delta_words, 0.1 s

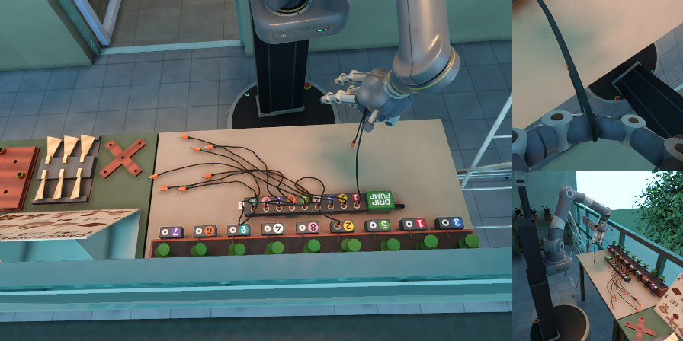R 226 725 491, -13 94 31, -81 -28 51, 0, tips 0 -11 157, 30 96 176, 0 5 159, -30 95 176. Base. Camera 1009, -6 91 41, 100 7 0

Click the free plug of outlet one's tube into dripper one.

R right 32 near 6 tipnear 1 cw 8 tipleft 1t500515490i500498501m500475482r500500500 B500500500
